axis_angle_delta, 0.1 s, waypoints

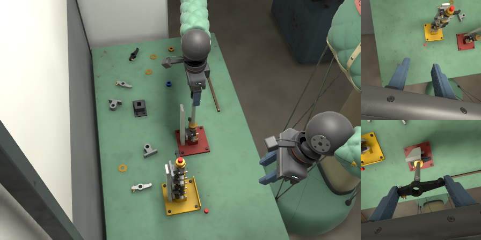R 660 -11 1057, 0 0 -100, -2 -100 0, 81. L 574 371 1190, 40 -15 -90, -34 -94 1, 40. Base. Camera 856 728 1981, -12 -56 -82, -98 20 0

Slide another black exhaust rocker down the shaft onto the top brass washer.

right position: 0.0 0.0 -1.2; rotation: -0.60 -0.04 0.80 0.2; gripper: 7.3
left position: 0.0 0.0 0.0
base: 0.0 0.0 0.0
